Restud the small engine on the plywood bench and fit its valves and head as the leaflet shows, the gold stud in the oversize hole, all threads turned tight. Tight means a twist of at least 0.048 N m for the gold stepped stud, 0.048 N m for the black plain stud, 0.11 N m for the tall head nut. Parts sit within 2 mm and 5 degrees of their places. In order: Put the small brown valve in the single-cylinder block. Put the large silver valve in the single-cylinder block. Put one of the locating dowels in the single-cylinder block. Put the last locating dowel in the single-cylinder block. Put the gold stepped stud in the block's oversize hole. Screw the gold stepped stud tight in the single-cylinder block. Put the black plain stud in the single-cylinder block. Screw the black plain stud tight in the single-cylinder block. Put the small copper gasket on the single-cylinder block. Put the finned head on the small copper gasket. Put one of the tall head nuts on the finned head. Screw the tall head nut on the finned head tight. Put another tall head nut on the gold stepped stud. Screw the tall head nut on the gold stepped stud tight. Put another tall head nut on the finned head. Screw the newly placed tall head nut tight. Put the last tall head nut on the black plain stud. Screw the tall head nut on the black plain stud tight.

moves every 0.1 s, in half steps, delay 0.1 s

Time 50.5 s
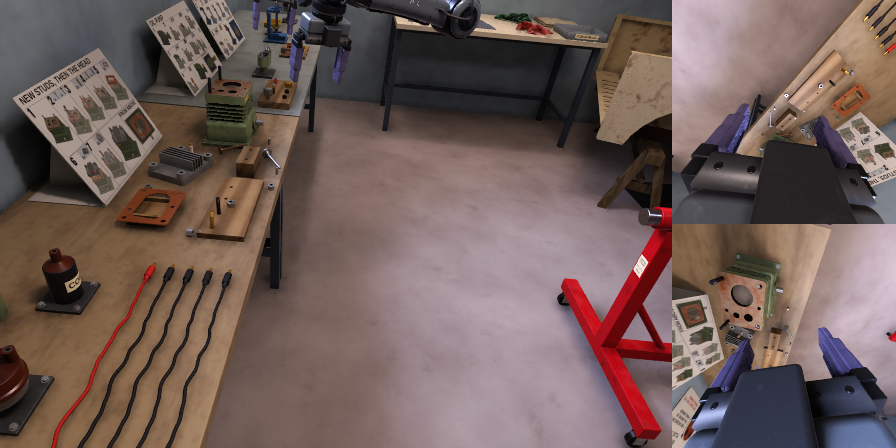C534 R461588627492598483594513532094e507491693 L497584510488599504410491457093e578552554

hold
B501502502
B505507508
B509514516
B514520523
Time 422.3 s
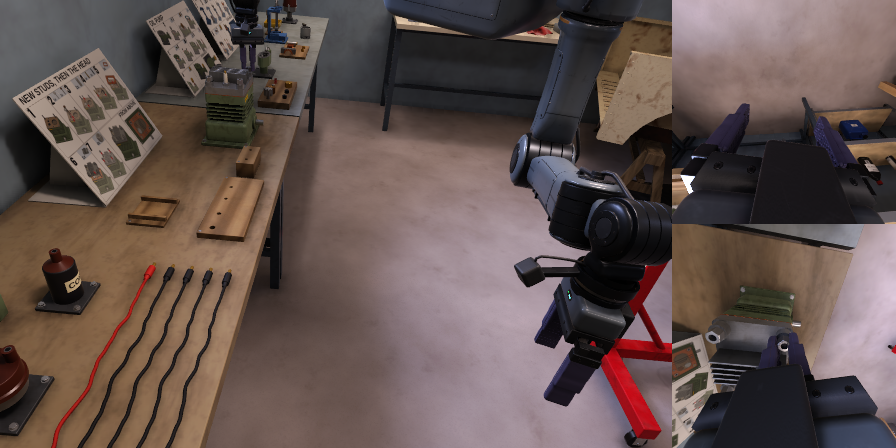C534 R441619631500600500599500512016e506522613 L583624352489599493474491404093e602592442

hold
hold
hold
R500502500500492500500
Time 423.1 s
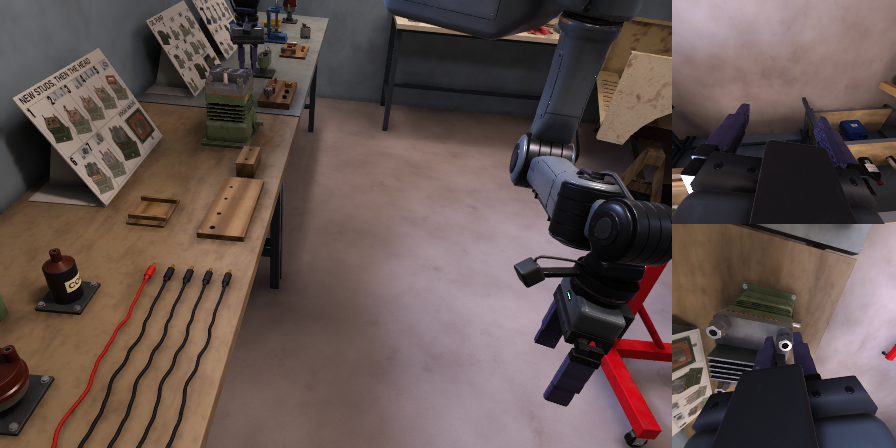C534 R441619631500600500585500553026e504516613 L582624352489599494474491404093e602592442

R500500500500388500500
R500500500500388500500
R500498500500388500500
R500498500500388500500e480466497
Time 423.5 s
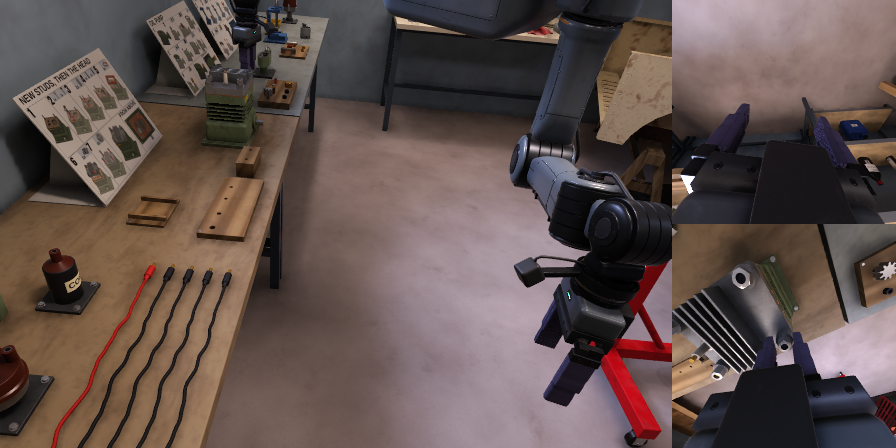C534 R441619631500600500514500599026e500507613 L583624352489599493474491404093e602592442

R500500500500388500500
R500500500500388500500
R500500500500388500500
R500500500500388500500
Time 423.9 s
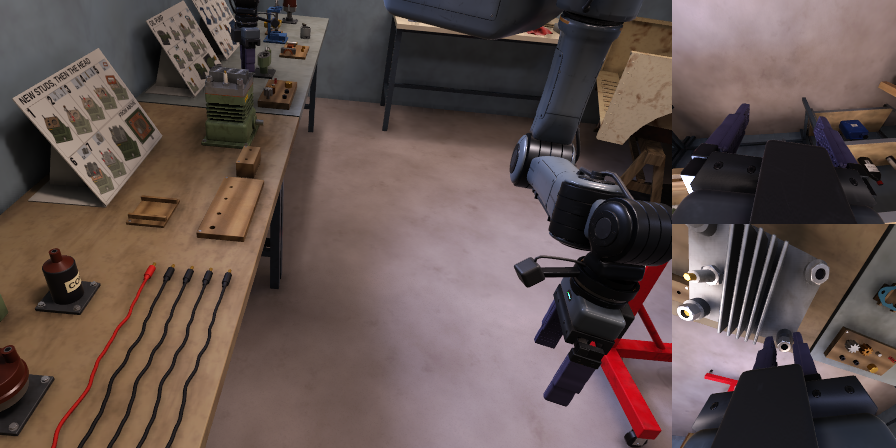C534 R441619631500600500433500574026e494499611 L583624352489599494474491404093e602592442

R500500500500388500500
R500500500499388502500e474474489
R500500500499388502500
R500500500500388500500
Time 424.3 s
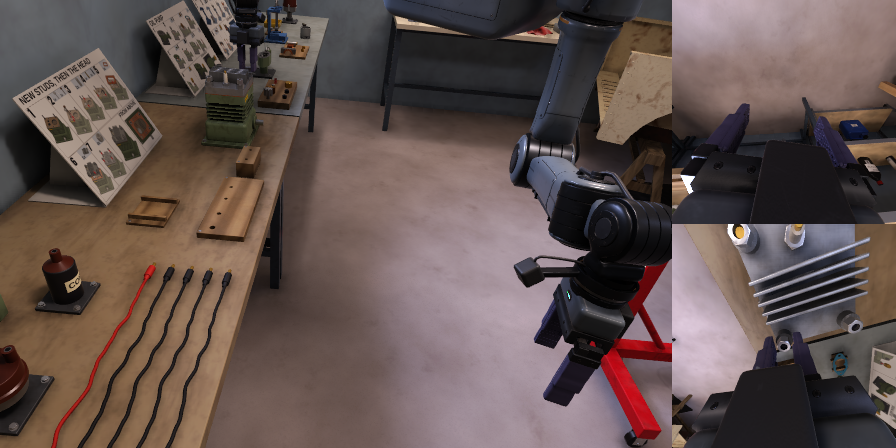C534 R441619631500600499400500496026e487492608 L582624352489599494474491404093e602592442

R500500500500388500500
R500498500500388500500e470478482
R500500500500388500500
R500500500499388502500
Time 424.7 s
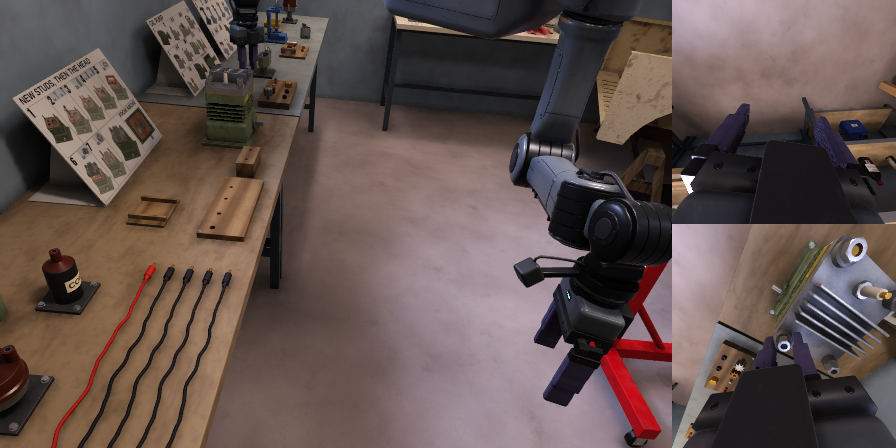C534 R441619631501600500439500421026e479487604 L583624352489599494474491404093e602592442

R500500500499388502500
R500500500500388500500e472490482
R500500500500388500500
R500500500500396500474
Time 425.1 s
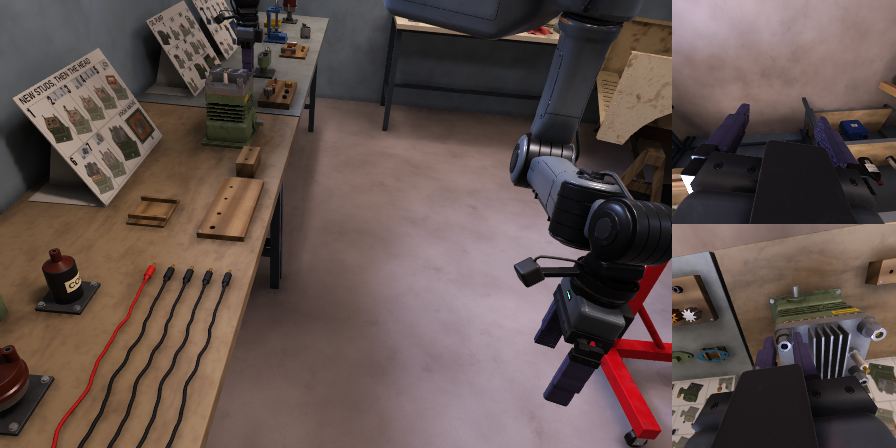C534 R441619631500600500521500402026e472485599 L583624352489599493474491404093e602592442

R500500500500436500500
hold
R500500500500498500500
hold
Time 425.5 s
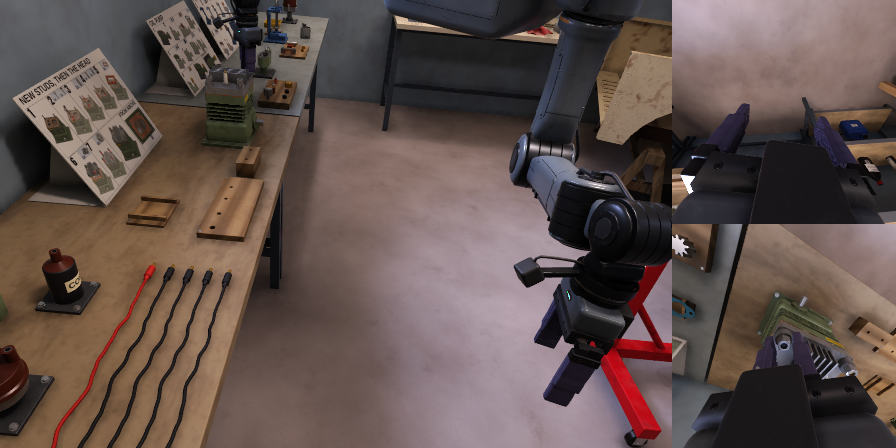C534 R441619631500600500557500418021e469485598 L583624352489599494474491404093e602592442

hold
hold
hold
R500500500500546500500
R500500500500590500500e530504518
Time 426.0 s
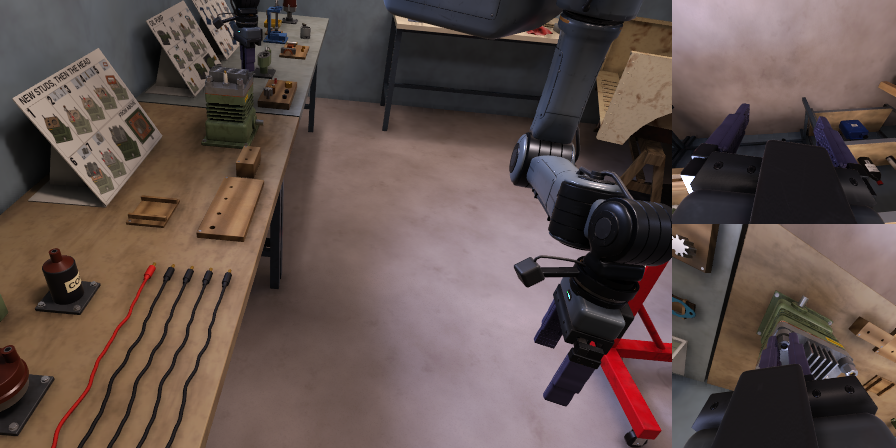C534 R441619631500600500545500411016e470485598 L582624352489599493474491404093e602592442

R500500500500604500500
R500500500500604500500
R500500500500604500500
R500500500500604500500e536514522
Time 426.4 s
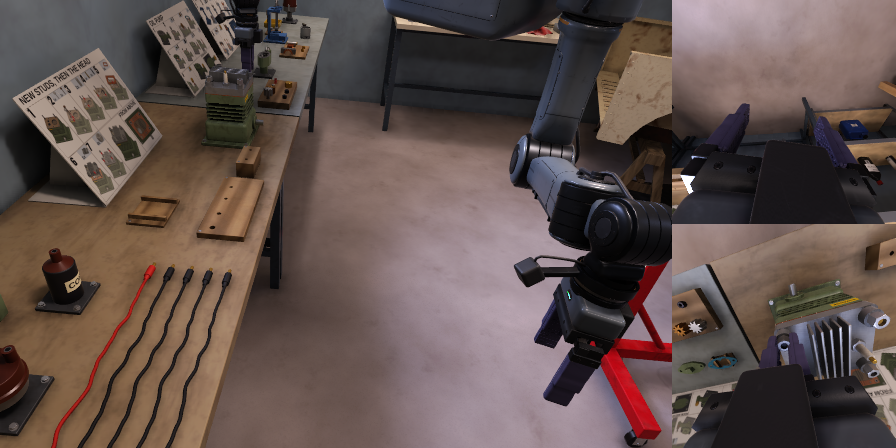C534 R441619631500600500466500406016e477487603 L582624352489599493474491404093e602592442

R501500498500606500500
R501500498500606500500
R501500498500604500500
R501500498500604500500
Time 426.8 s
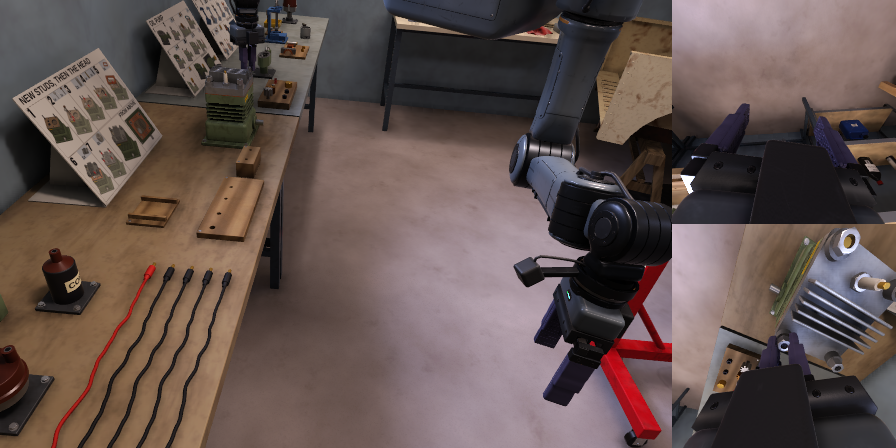C534 R441619631500600500408500460016e484490607 L582624352489599494474491404093e602592442

R501500498500604500500
R499500498500604500500e533526515
R499500498500604500500
R499500498498604499500
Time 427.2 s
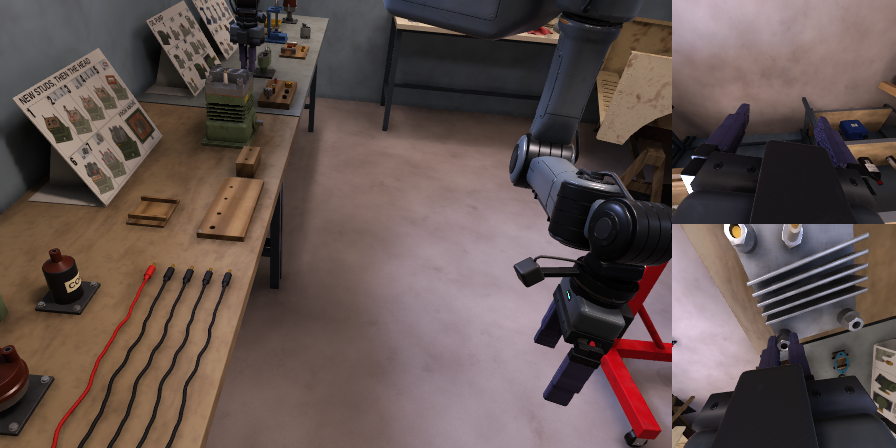C534 R442619631500600500408500539016e491496610 L583624352489599494474491404093e602592442

R499500498498606499500
R499500498500604500500e528538510
R499500498500604500500
R498500499500602500500
